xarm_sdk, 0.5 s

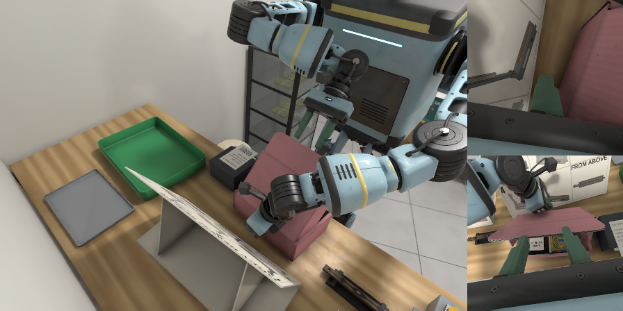R 417 45 263, 72 6 -69, 9 -100 1, 50. L 610 49 59, 8 -37 -93, -99 -11 -5, 0. Base. Camera 934 328 704, -50 -55 -67, -74 67 0
right.set_servo_cartesian([417.3, 44.9, 263.5, 179.5, -46.3, 5.7])
right.set_gripper_position(390)
left.set_servo_cartesian([610.3, 48.8, 58.8, -177.1, -22.1, -85.0])
left.set_gripper_position(0)
base.move(0.0, 0.0, 0.0)

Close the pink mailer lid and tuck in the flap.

right.set_servo_cartesian([418.7, 50.9, 262.7, 180.2, -45.5, 1.0])
left.set_servo_cartesian([601.0, 45.6, 57.9, -181.5, -22.0, -86.2])
base.move(0.0, 0.1, 0.0)
